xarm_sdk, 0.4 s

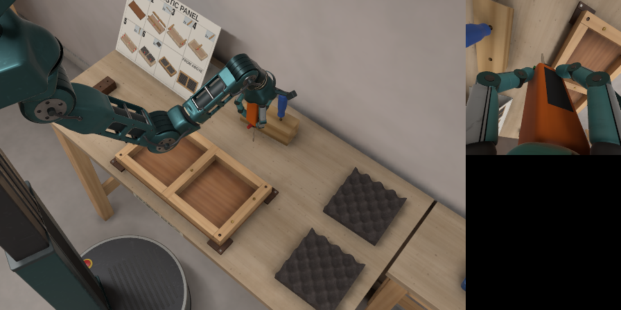R 586 -12 220, -4 -2 -100, -97 -24 5, 39, tips 0 -23 150, 25 15 152, -26 15 151. Base. Camera 101 -745 1351, 26 48 -84, 87 -48 0
arm.set_servo_cartesian([585.5, -11.9, 219.8, 177.4, -0.7, -76.0])
arm.set_gripper_position(222)
arm.move_thumb(0.0, -23.0, 150.1)
arm.move_index(25.2, 14.6, 152.1)
arm.move_middle(-26.5, 15.3, 151.4)
base.move(0.0, 0.0, 0.0)

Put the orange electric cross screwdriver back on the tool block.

arm.set_servo_cartesian([639.9, 69.0, 221.3, 177.3, -1.6, -70.3])
arm.set_gripper_position(135)
arm.move_thumb(0.0, 1.0, 138.1)
arm.move_index(-12.2, -6.7, 127.6)
arm.move_middle(10.5, -4.7, 128.4)
